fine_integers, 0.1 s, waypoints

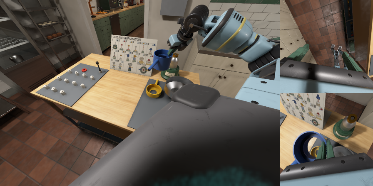R 452 -556 1116, 47 -17 -86, -32 -95 1, 5. L 472 410 1160, 0 0 -100, 0 -100 0, 110. Base. Head -40 48. Camera 141 -51 1375, 51 -43 -74, -64 -77 0
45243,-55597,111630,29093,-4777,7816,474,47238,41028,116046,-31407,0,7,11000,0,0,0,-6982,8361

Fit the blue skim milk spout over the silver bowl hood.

45197,-65432,114023,23676,-14606,6376,14,47264,41049,116036,-31416,3,-2,11000,-20,6,0,-6940,8356
